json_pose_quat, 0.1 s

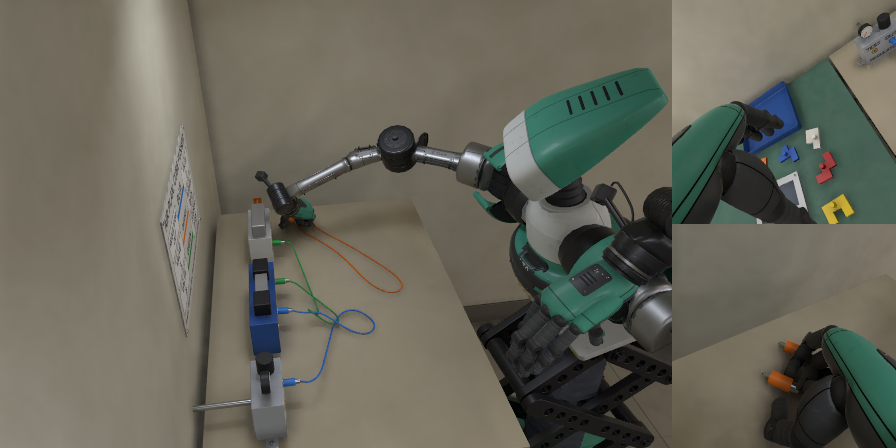R 565 -568 1, 21 -36 -91, -87 -49 0, 13, tips 17 27 107, 18 66 107, 6 43 74, -10 40 66, -22 39 59. L 357 402 377, 0 0 -100, -100 0 0, 96, tips 15 12 123, 21 -106 124, 4 -106 125, -13 -107 122, -28 -104 102. Base. Camera 752 881 939, -18 -82 -54, -97 23 -3
{"right": {"position": [0.565, -0.568, 0.001], "rotation": [0.107, 0.844, -0.492, 0.186], "gripper": 0.013, "thumb": [0.017, 0.027, 0.107], "index": [0.018, 0.066, 0.107], "middle": [0.006, 0.043, 0.074], "ring": [-0.010, 0.040, 0.066], "little": [-0.022, 0.039, 0.059]}, "left": {"position": [0.357, 0.402, 0.377], "rotation": [0.000, 0.707, -0.707, 0.000], "gripper": 0.096, "thumb": [0.015, 0.012, 0.123], "index": [0.021, -0.106, 0.124], "middle": [0.004, -0.106, 0.125], "ring": [-0.013, -0.107, 0.122], "little": [-0.028, -0.104, 0.102]}, "base": [0.000, 0.000, 0.000]}

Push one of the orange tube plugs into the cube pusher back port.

{"right": {"position": [0.567, -0.567, -0.004], "middle": [0.006, 0.043, 0.075], "ring": [-0.010, 0.039, 0.066], "little": [-0.021, 0.039, 0.059]}}
